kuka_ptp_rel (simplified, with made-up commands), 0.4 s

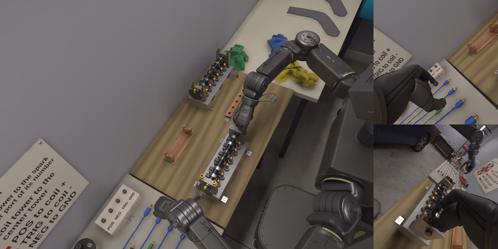R joints 93 43 -88 117 102 -55 -14, 421 -23 165, 1 3 -100, 7 100 3, 3, tips 13 28 104, 13 48 105, 6 38 53, -8 36 47, -18 35 43. L joints 129 78 -121 103 87 -60 20, 523 400 210, 1 0 -100, -100 10 -1, 20, tips 13 -17 104, 13 -62 105, 6 -36 62, -9 -34 56, -18 -33 50. Torso joints 691. Base. Camera 275 560 1108, 33 -45 -83, -88 -46 -10

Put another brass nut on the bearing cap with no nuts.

R: PTP_REL {A1 -0.45, A2 -0.01, A3 -0.24, A4 0.10, A5 -0.57, A6 0.34, A7 0.03}
R: GRIP(0.2)
R: SET_thumb({thumb_x -1.0, thumb_y -10.1, thumb_z 3.7})
R: SET_index({index_x -1.9, index_y 8.5, index_z 3.3})
L: GRIP(20.1)
